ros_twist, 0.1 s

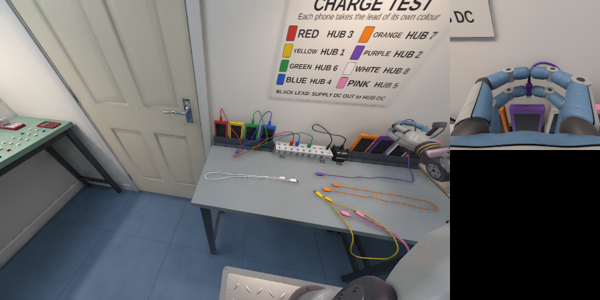R 940 -453 1056, 100 -2 -1, -2 -100 2, 0, tips 18 0 129, 18 16 128, -18 18 131, -18 -5 132. Base. Head 9 42. Camera 282 202 1415, 73 11 -67, 15 -99 0

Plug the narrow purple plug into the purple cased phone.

twist: {linear: {x: 0.003, y: -0.003, z: -0.008}, angular: {x: 0.00, y: 0.00, z: 0.00}}
gripper: {position: 0.000}
thumb: {thumb_x: 0.000, thumb_y: 0.038, thumb_z: -0.018}
index: {index_x: 0.000, index_y: -0.053, index_z: -0.018}
middle: {middle_x: 0.000, middle_y: -0.046, middle_z: -0.025}
ring: {ring_x: 0.000, ring_y: 0.039, ring_z: -0.027}
cmd_vel: {linear: {x: 0.000, y: 0.000}, angular: {z: 0.00}}
head: {pan: 0.00, tilt: 0.00}
